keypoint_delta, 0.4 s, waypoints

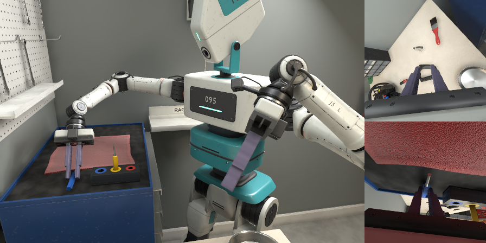R -372 453 768, 14 70 -70, 98 1 20, 18. L 94 274 439, -49 79 -38, 17 51 84, 32. Base. Camera 477, 0 32 95, 100 -1 0

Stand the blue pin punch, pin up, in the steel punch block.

R531407483502531539464539542 L501500500 B500500500
